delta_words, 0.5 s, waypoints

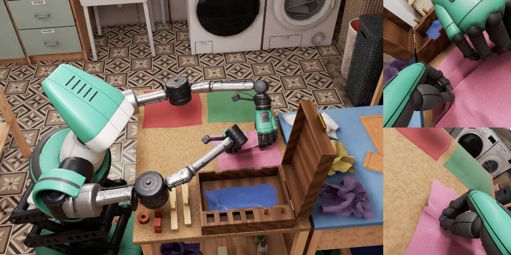R 95 1155 1054, 2 100 4, -4 -3 100, 0, tips 18 49 124, 23 56 126, 7 47 126, -13 47 122, -28 49 109. L 225 1155 1089, 6 100 -4, -4 4 100, 0, tips 18 -46 125, 21 -61 124, 5 -50 127, -13 -50 122, -28 -52 110. Base. Camera 1171, -3 70 72, 100 4 0

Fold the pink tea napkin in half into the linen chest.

R right 1 up 1 tipaway 0t502529484i497482492m497490495r500500500l500501500 L right 2 down 1 near 1 tipaway 0 open 1t501468484i499511496m500513493r500500500l500500500 B500500500
